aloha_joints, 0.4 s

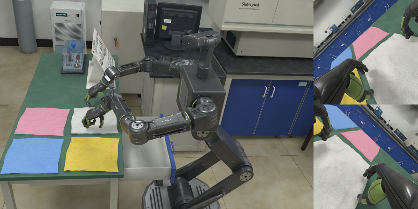R joints 61 53 -62 100 51 -68 40, 557 -255 840, -1 0 -100, 100 10 -1, 54, tips 15 12 125, 24 81 126, 6 81 126, -10 40 66, -21 39 59. L joints 79 12 -85 86 44 -78 71, 557 -38 846, 0 0 -100, -100 10 0, 54, tips 15 -12 124, 24 -81 125, 6 -82 125, -10 -40 66, -21 -40 59. Torso joints 342. Base. Camera 494 1369 1918, -16 -82 -55, -99 13 9
[1.370, 0.204, -1.490, 1.496, 0.759, -1.358, 1.248, 0.56, 0.015, -0.012, 0.124, 0.024, -0.081, 0.125, 0.006, -0.082, 0.125, -0.010, -0.040, 0.066, -0.021, -0.040, 0.059, 1.066, 0.920, -1.085, 1.749, 0.895, -1.181, 0.699, 0.56, 0.015, 0.012, 0.125, 0.024, 0.081, 0.126, 0.006, 0.081, 0.126, -0.010, 0.040, 0.066, -0.021, 0.039, 0.059, 0.342, 0.000, 0.000, 0.000]

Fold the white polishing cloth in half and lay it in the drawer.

[1.350, 0.206, -1.511, 1.495, 0.737, -1.338, 1.266, 0.56, 0.015, -0.012, 0.124, 0.024, -0.080, 0.125, 0.006, -0.081, 0.125, -0.010, -0.040, 0.066, -0.021, -0.040, 0.059, 1.039, 0.917, -1.092, 1.746, 0.869, -1.156, 0.710, 0.56, 0.015, 0.012, 0.125, 0.024, 0.080, 0.126, 0.006, 0.081, 0.126, -0.010, 0.040, 0.065, -0.021, 0.039, 0.059, 0.341, 0.000, 0.000, 0.000]
